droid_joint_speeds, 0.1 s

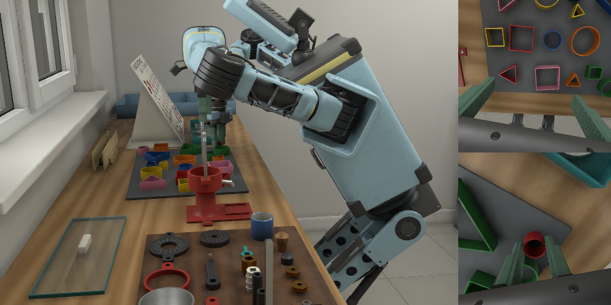R joints -23 138 50 126 105 -64 108, 416 -200 887, 0 0 -100, -60 -80 0, 30. L joints 145 30 -86 110 115 -98 82, 421 99 1051, 0 0 -100, 0 -100 0, 110. Torso joints 350. Base. Camera 246 1470 1328, 8 -96 -28, -100 -7 -2

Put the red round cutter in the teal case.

[0.22, -0.04, 0.10, -0.05, 0.29, -0.19, -0.15, 0.76, 0.00, 0.00, 0.00, 0.00, 0.00, 0.00, 0.00, 0.00, 0.000, 0.000, 0.000, 0.00]
